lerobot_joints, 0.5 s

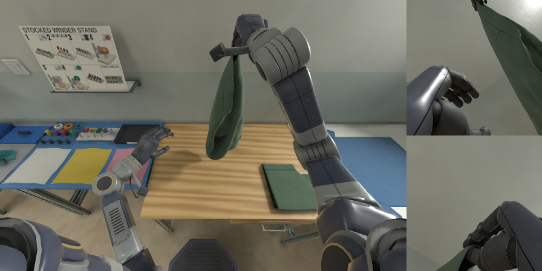R joints 19 74 -40 105 11 -82 37, 604 -99 810, 74 6 -67, 67 4 74, 0, tips 14 39 125, 22 49 125, 6 48 126, -12 47 122, -28 49 110. L joints 75 -14 -46 114 80 -67 -76, 470 137 520, 69 -50 -52, -43 30 -85, 45, tips 15 -17 124, 21 -77 125, 4 -77 125, -12 -77 122, -28 -79 109. Torso joints 767. Base. Head 0 49. Camera 113 0 965, 66 0 -75, 0 -100 0
{"right_j1.pos": 19.1, "right_j2.pos": 73.9, "right_j3.pos": -40.0, "right_j4.pos": 105.1, "right_j5.pos": 11.2, "right_j6.pos": -82.1, "right_j7.pos": 36.9, "right_grip.pos": 0, "right_thumb_x.pos": 14.4, "right_thumb_y.pos": 39.2, "right_thumb_z.pos": 124.6, "right_index_x.pos": 21.6, "right_index_y.pos": 48.6, "right_index_z.pos": 125.1, "right_middle_x.pos": 5.8, "right_middle_y.pos": 48.5, "right_middle_z.pos": 126.2, "right_ring_x.pos": -12.3, "right_ring_y.pos": 46.9, "right_ring_z.pos": 121.7, "right_little_x.pos": -27.6, "right_little_y.pos": 49.3, "right_little_z.pos": 109.5, "left_j1.pos": 75.0, "left_j2.pos": -13.8, "left_j3.pos": -46.3, "left_j4.pos": 114.4, "left_j5.pos": 79.6, "left_j6.pos": -67.1, "left_j7.pos": -76.4, "left_grip.pos": 47, "left_thumb_x.pos": 15.1, "left_thumb_y.pos": -16.8, "left_thumb_z.pos": 124.4, "left_index_x.pos": 20.8, "left_index_y.pos": -77.1, "left_index_z.pos": 125.2, "left_middle_x.pos": 4.1, "left_middle_y.pos": -76.8, "left_middle_z.pos": 124.9, "left_ring_x.pos": -12.4, "left_ring_y.pos": -77.4, "left_ring_z.pos": 121.8, "left_little_x.pos": -27.9, "left_little_y.pos": -79.1, "left_little_z.pos": 109.3, "t1.pos": 766.8, "forward.pos": 0.0, "left.pos": 0.0, "turn_left.pos": 0.0, "pan.pos": 0.1, "tilt.pos": 48.8}

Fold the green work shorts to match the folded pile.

{"right_j1.pos": 18.9, "right_j2.pos": 74.3, "right_j3.pos": -40.2, "right_j4.pos": 104.8, "right_j5.pos": 11.3, "right_j6.pos": -82.1, "right_j7.pos": 36.5, "right_grip.pos": 1, "right_thumb_x.pos": 19.4, "right_thumb_y.pos": 75.6, "right_thumb_z.pos": 105.2, "right_index_x.pos": 18.5, "right_index_y.pos": 29.2, "right_index_z.pos": 115.6, "right_middle_x.pos": 4.7, "right_middle_y.pos": 37.5, "right_middle_z.pos": 119.5, "right_ring_x.pos": -12.3, "right_ring_y.pos": 47.4, "right_ring_z.pos": 121.7, "right_little_x.pos": -27.6, "right_little_y.pos": 49.3, "right_little_z.pos": 109.5, "left_j1.pos": 75.4, "left_j2.pos": -14.0, "left_j3.pos": -46.1, "left_j4.pos": 113.3, "left_j5.pos": 80.1, "left_j6.pos": -67.9, "left_j7.pos": -77.6, "left_grip.pos": 47, "left_thumb_x.pos": 14.9, "left_thumb_y.pos": -16.9, "left_thumb_z.pos": 124.4, "left_index_x.pos": 20.7, "left_index_y.pos": -77.2, "left_index_z.pos": 125.5, "left_middle_x.pos": 4.0, "left_middle_y.pos": -76.3, "left_middle_z.pos": 125.2, "left_ring_x.pos": -12.3, "left_ring_y.pos": -77.3, "left_ring_z.pos": 121.5, "left_little_x.pos": -27.9, "left_little_y.pos": -79.1, "left_little_z.pos": 109.2, "t1.pos": 767.4, "forward.pos": 0.0, "left.pos": 0.0, "turn_left.pos": 0.0, "pan.pos": 0.0, "tilt.pos": 48.8}
